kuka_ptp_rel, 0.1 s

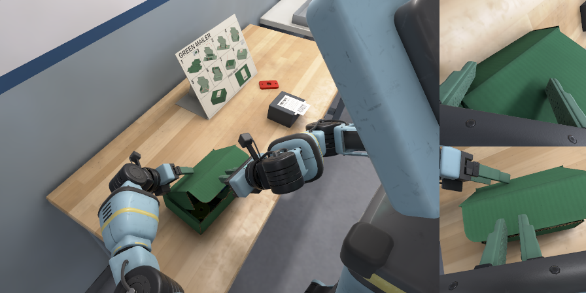R joints 64 7 -70 120 12 -115 75, 423 12 222, 70 0 -71, 0 -100 -1, 16. L joints 77 20 -76 54 112 -61 -14, 587 53 104, 1 -71 -70, -53 -60 60, 90. Torso joints 504. Base. Camera 150 348 834, 44 -49 -75, -75 -66 0

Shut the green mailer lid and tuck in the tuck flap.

R: PTP_REL {A1 0.24, A2 -2.33, A3 0.01, A4 -2.56, A5 0.11, A6 0.11, A7 0.14}
L: PTP_REL {A1 -0.01, A2 -0.05, A3 -0.02, A4 -0.05, A5 -0.01, A6 0.01, A7 0.01}
